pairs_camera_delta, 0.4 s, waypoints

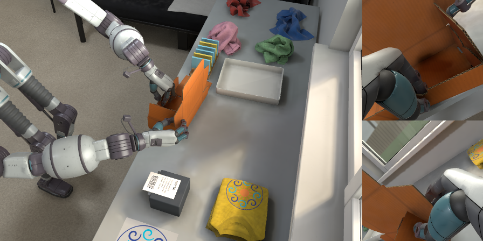R -17 8 1303, 40 -46 79, 91 32 -27, 21, tips 22 38 152, 30 80 154, 6 81 154. L -79 -85 1477, 1 67 75, -95 -24 22, 0, tips 21 -45 152, 31 -61 154, 6 -65 153. Base. Camera 1830, 0 -66 -75

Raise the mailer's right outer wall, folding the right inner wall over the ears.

R: position x=+3 y=-10 z=+9 rotation rx=+1.2 ry=+0.1 rz=-0.7 grip=+2 thumb thumb_x=-1 thumb_y=-2 thumb_z=+1 index index_x=+0 index_y=+0 index_z=+1 middle middle_x=+0 middle_y=+0 middle_z=+0 | L: position x=-1 y=+5 z=+4 rotation rx=+0.1 ry=-0.2 rz=+0.3 thumb thumb_x=+6 thumb_y=-19 thumb_z=-6 index index_x=-2 index_y=+16 index_z=-7 middle middle_x=+0 middle_y=+4 middle_z=-2 | base forward=+0 left=+0 turn_left=+0.0
